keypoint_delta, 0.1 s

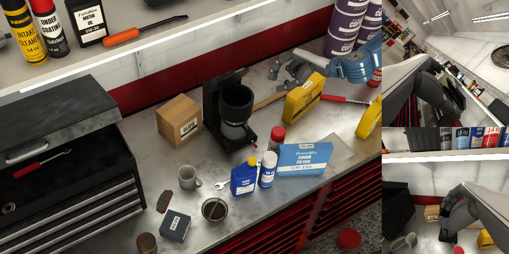R 276 989 1015, -66 75 -7, -34 -22 91, 30, tips 22 41 175, 33 92 177, 9 93 176, -14 57 92, -30 56 83. L 478 850 137, -55 -6 83, 79 28 54, 136, tips 21 15 175, 30 -148 177, 6 -149 178, -18 -150 173, -40 -147 146. Camera 1530, -2 77 64, 100 3 0

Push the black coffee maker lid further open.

R478523504521521526517508537t499494502i501505501m500505502r500500502l500499502 L500500500500500500500500500
